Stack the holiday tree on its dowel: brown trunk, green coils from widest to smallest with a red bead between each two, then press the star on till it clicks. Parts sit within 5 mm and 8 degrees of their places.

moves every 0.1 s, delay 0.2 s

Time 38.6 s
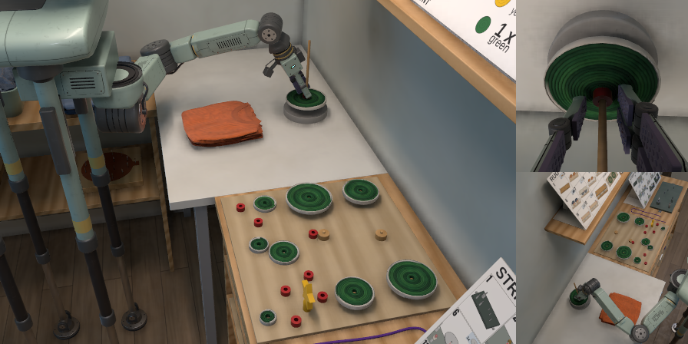C537 R539706637545588512474500596034e424680639

R482491470500500501540e493500500
R489494458500500501540e502499500
R493497451500500500540e506494500
R496499447500500500540e512495500
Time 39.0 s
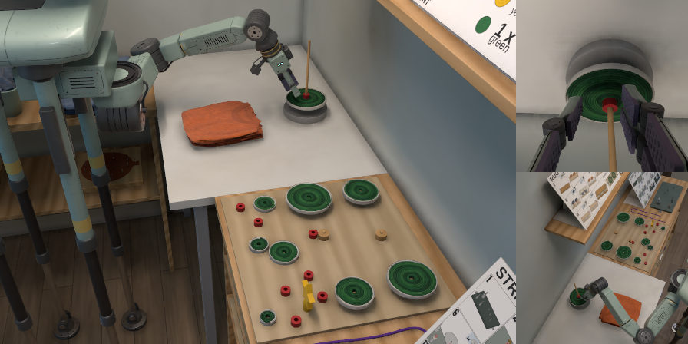C537 R528701630546588513473500596046e418679639

R498499445499500501540
R499501446499500501540
R500502445499500500540
R500502446
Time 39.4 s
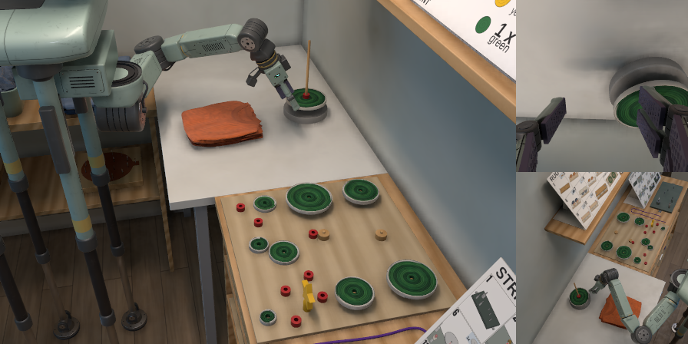C537 R526700609546588513473500596081e423677639

R501503447500500500500e535491493
R501504445500499501500e542493490
R502504446
R502504447
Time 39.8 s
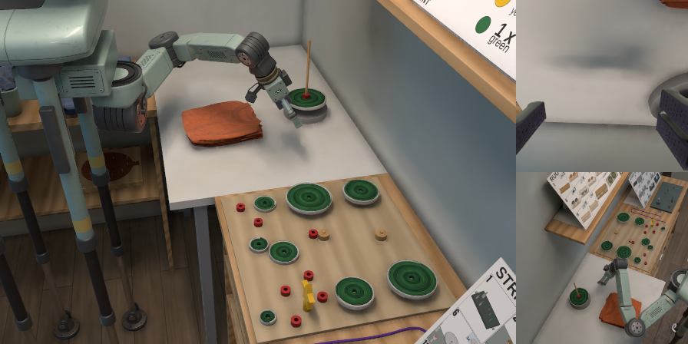C537 R526701589546588513473500596111e435672637

R502505446
R503507446
R503508446499500500500
R503508447e542479469
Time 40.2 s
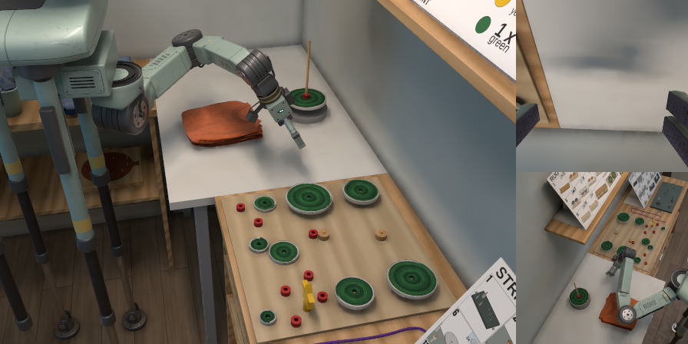C537 R526702566545588514471499596120e454668631

R503510447500500500500e541479467
R503511449
R503513449499500500500
R503514455
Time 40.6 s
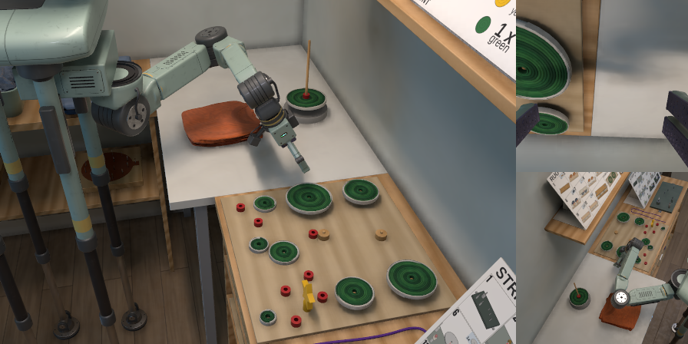C537 R528706541545588514471499596120e472661618

R502513464
R501511476
R501509485
R501505493
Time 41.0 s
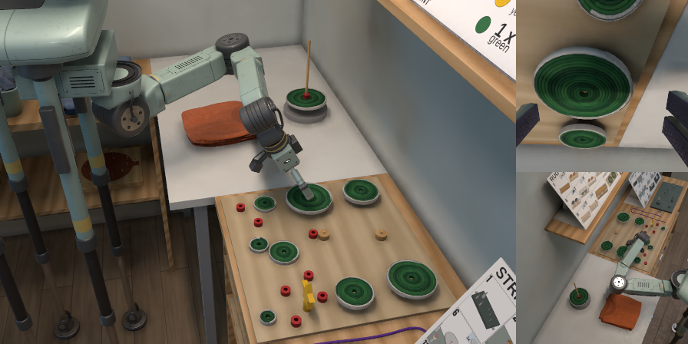C537 R529711524545588514470500595120e486660603

hold
R500500500500500500500
hold
R500502500
R500509500
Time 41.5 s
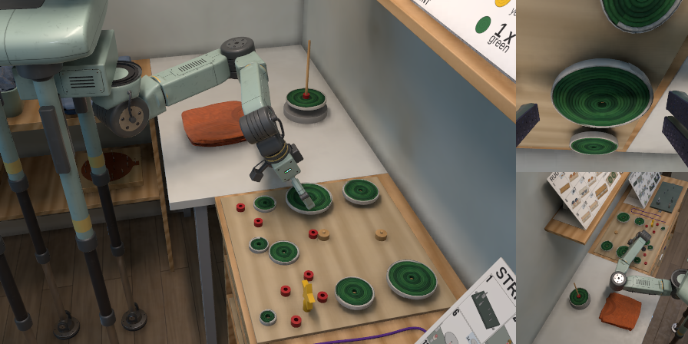C537 R529714518545588514470500596120e489661599

R500516500e501510501
R501517500e501513502
R503513501
R507509503
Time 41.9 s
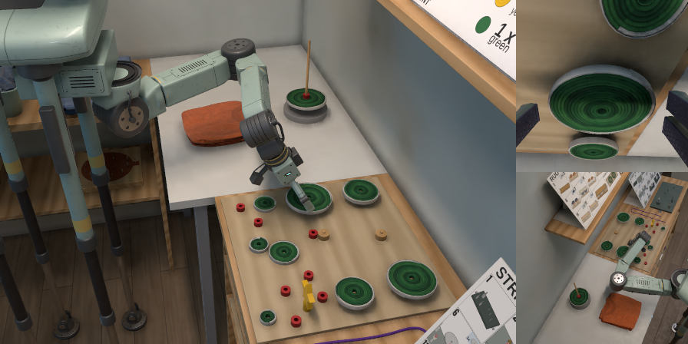C537 R529717518545588514470500595120e489663599

R511504504
R510502503
R507501502
R503500501
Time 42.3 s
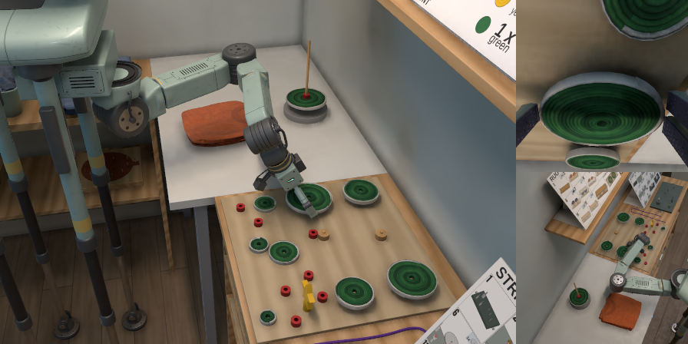C537 R531722519545588514470500596120e489666600

hold
hold
R500500500500500500488
hold
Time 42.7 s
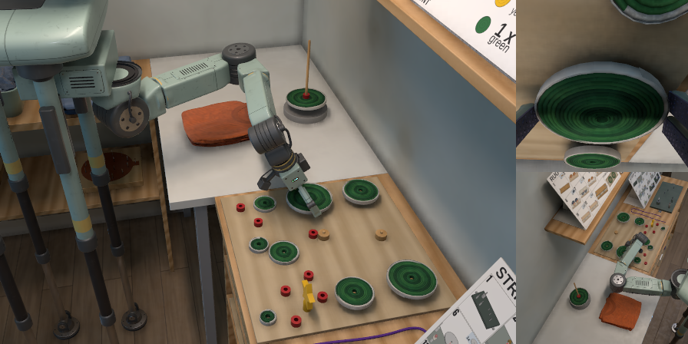C537 R534722520545588514470500596120e489666600

hold
hold
hold
hold
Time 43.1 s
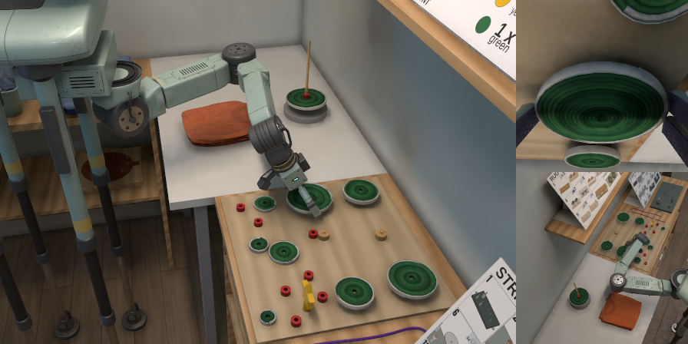C537 R534722520545588514470500595120e489666600

hold
hold
R500493500
R500484500
R500474502
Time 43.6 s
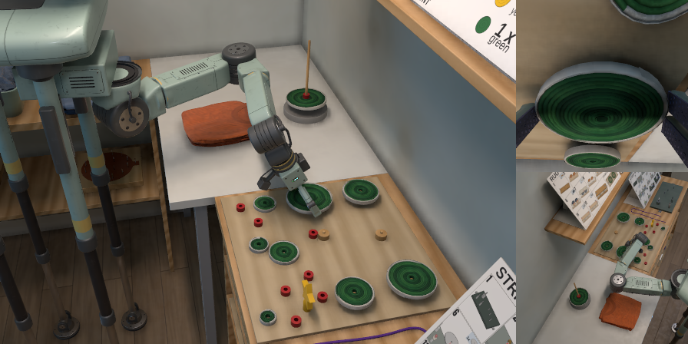C537 R534722520545588514470500595119e489666600

R500467505
R500459512
R499453520e485482515
R499455529e479483521
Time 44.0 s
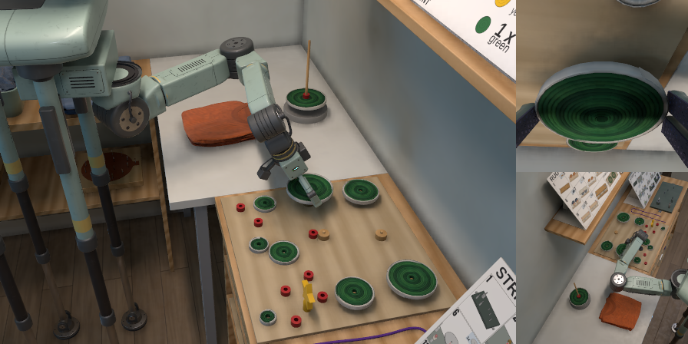C537 R534712521545588514470500596119e488660601

R499458536e469470525
R498461541e464472528
R498464543500501500500e464484528
R498469546500501500500e466496527
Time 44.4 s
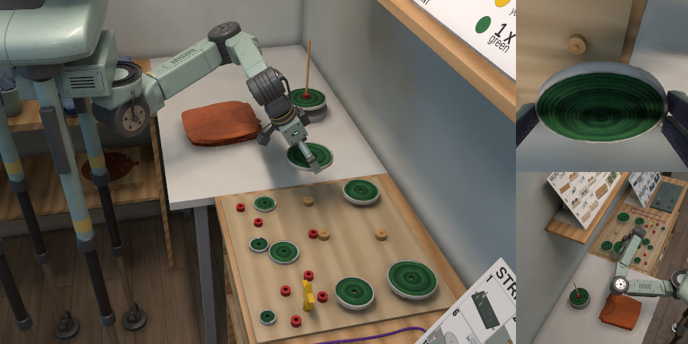C537 R533694532545588514471500596119e479651609

R499473548
R499475550
R499477551
R499478552501500500500
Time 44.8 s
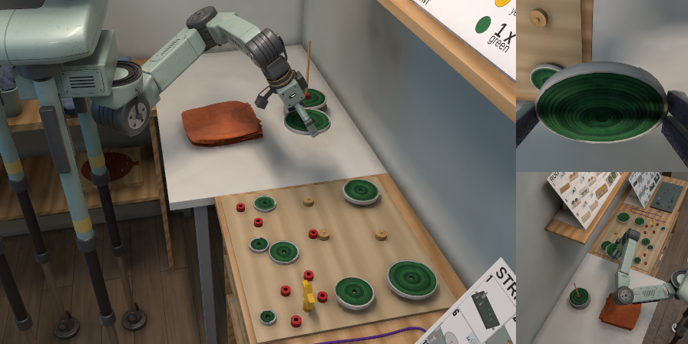C537 R532680551545588513472500596119e464647620

R499480552501501500500
R500482552
R500484553500500500500e474510513
R501486554500500500500
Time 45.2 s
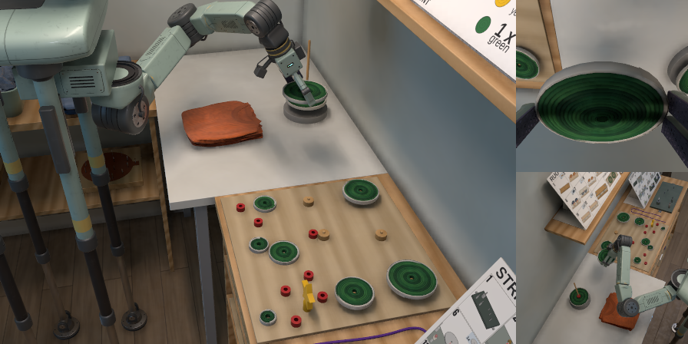C537 R532671572545588513473500596119e450649629

R501487554
R502488555
R503489554
R504491555501500500500
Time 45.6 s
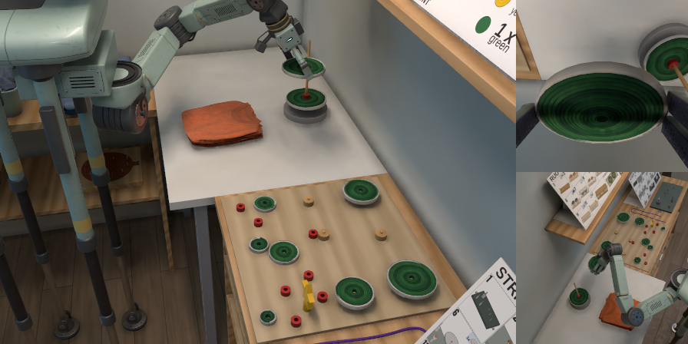C537 R532665595545589512473500596119e439653634

R505493555
R507496553
R509498546
R510501539
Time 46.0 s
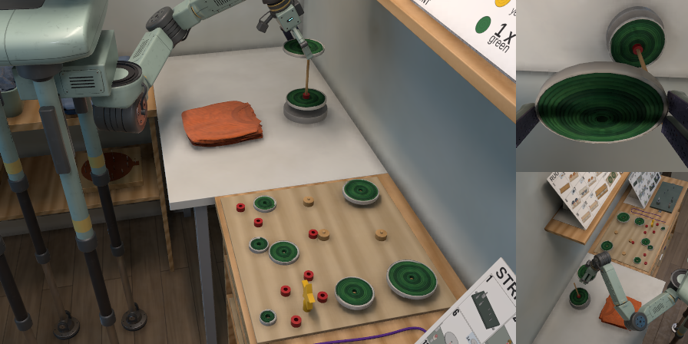C537 R534661618545589512474500597119e434654635

R510502530
R510504520e507504499
R508504511e505506500
R505502504
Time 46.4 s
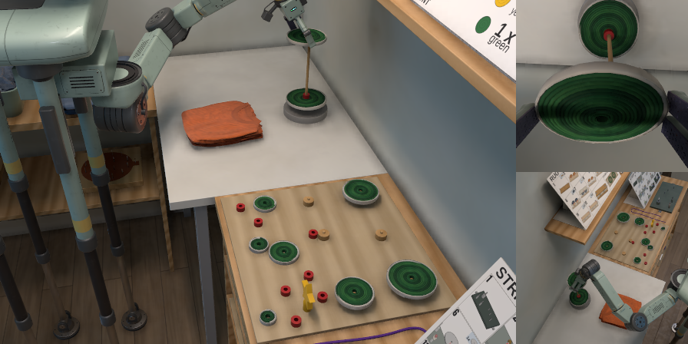C537 R538661635545589512474500596119e434654636

hold
hold
R500500499
hold
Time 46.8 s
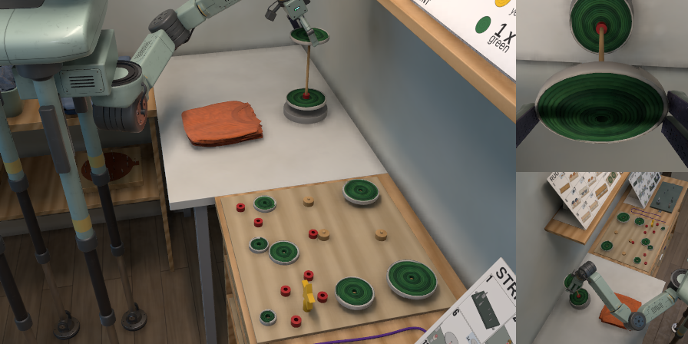C537 R540662638545588513474500596119e436656635

hold
R500500499
hold
hold
hold
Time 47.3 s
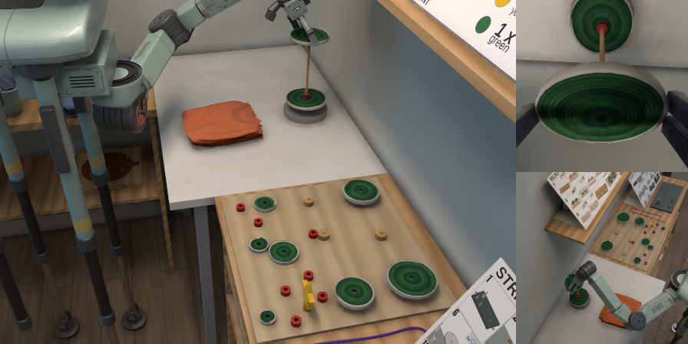C537 R540662638545588513473500596119e436656635

R500501500
R500504500
R500507500
R499510500
R499514500
R500519500
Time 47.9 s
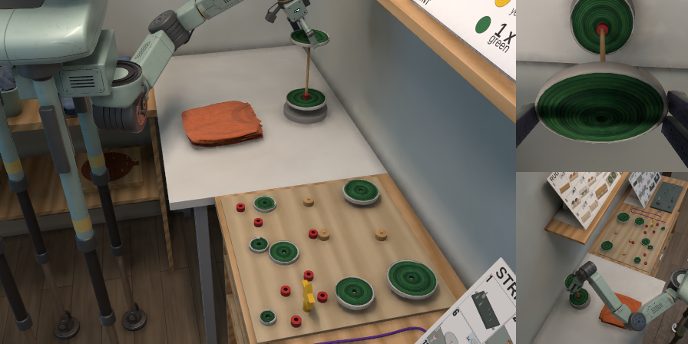C537 R540663637545588513474500596119e436657636

R500526500
R500533500
R500541500
R500548500
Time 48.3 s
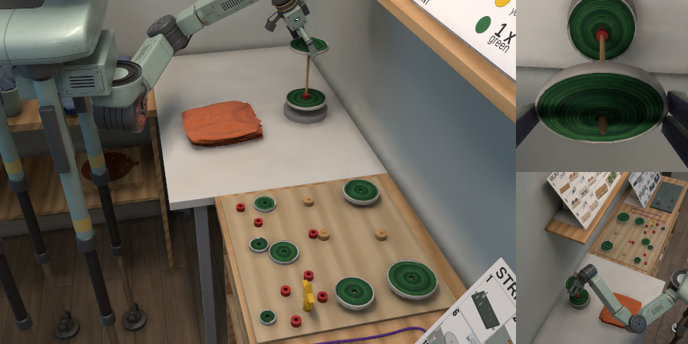C537 R540670638545588513473500596119e434661637

R500552500
R500551500e492533501
R500544500
R500537500
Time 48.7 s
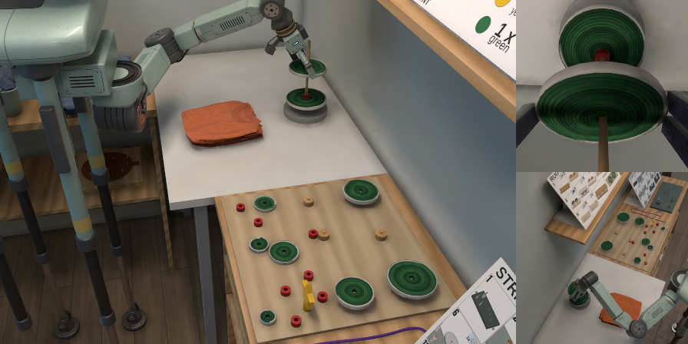C537 R540691638545588513473500596119e430672638

R499528500
R499519500
R500511500
R500506500500500500510
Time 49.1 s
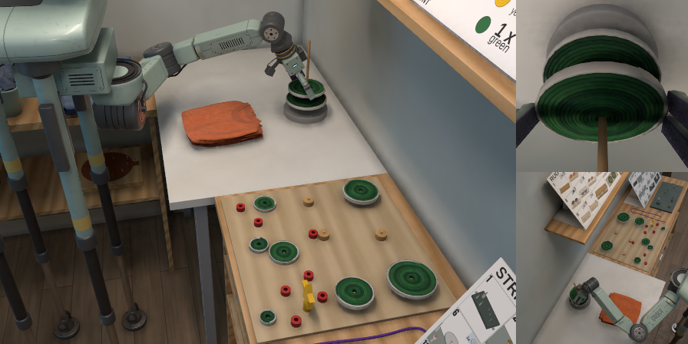C537 R540707638545588513473500596119e427682638

hold
hold
hold
R494499498
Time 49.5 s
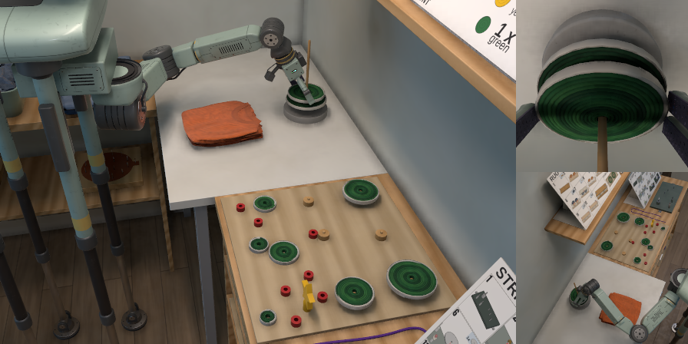C537 R540710638545588513473500596120e427684638

R486498496
R477496494
R470494490
R472493481
